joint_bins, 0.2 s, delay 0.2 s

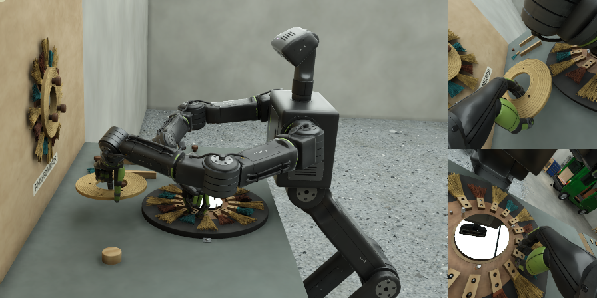R joints 84 -4 -92 73 121 -82 -85, 339 131 873, 0 0 -100, -92 38 0, 11, tips 15 34 124, 23 60 125, 6 59 125, -10 43 56, -22 42 51. L joints 84 42 -77 72 113 -69 -50, 570 179 947, 1 -7 -100, -26 96 -7, 50, tips 16 -14 124, 23 -79 125, 6 -79 125, -10 -43 56, -22 -42 51. Torso joints 367. Base. Camera 382 1677 1580, -7 -95 -31, -100 6 6

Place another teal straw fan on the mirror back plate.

128 128 128 128 128 128 128 33 127 119 130 128 133 129 128 134 130 128 128 128 128 128 128 128 128 128 128 128 128 128 92 128 128 128 128 128 128 128 128 128 128 128 128 128 128 128 128 128 128 128
